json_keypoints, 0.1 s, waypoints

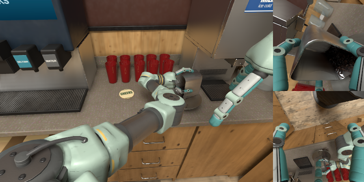R 383 18 1273, 0 0 -100, 0 100 0, 142, tips 0 -82 147, 71 41 147, -71 41 147. L 756 269 1051, 81 -58 -13, -55 -64 -54, 105, tips 0 64 146, 46 -28 147, -57 -30 147. Camera 93 59 1467, 59 52 -61, 66 -75 0
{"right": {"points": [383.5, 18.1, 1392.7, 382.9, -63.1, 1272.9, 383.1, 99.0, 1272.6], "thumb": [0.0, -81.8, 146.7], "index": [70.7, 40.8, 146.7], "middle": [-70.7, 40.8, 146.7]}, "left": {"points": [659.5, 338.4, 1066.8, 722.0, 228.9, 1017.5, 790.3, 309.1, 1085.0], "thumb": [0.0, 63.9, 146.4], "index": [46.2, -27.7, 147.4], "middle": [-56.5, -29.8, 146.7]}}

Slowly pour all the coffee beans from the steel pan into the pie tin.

{"right": {"points": [383.0, 18.0, 1392.9, 382.5, -63.1, 1273.0, 382.8, 99.0, 1272.9]}, "left": {"points": [660.3, 322.8, 1072.2, 727.3, 218.4, 1026.6, 787.6, 290.0, 1085.8], "thumb": [-2.0, 36.0, 145.7], "index": [31.2, -17.1, 145.4], "middle": [-21.2, 2.3, 139.7]}}
